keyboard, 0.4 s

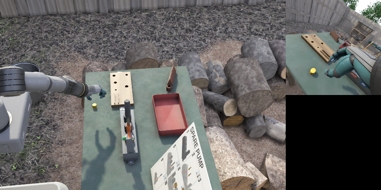R -224 1092 1153, -2 95 31, 94 -9 34, 35, tips 13 16 104, 20 63 106, 6 63 105. Base. Camera 1194, -1 68 73, 100 1 0

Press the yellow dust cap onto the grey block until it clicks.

> a11 f51 w27 k12 q10 l2
